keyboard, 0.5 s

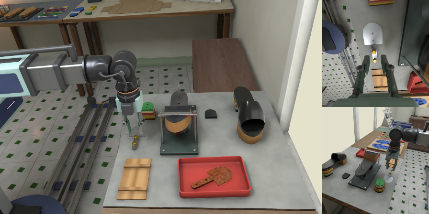R -133 568 700, 0 100 0, 99 0 -11, 30. Camera 1386, -5 57 82, 100 8 0

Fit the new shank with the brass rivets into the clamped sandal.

> a1 f5 w2 q1
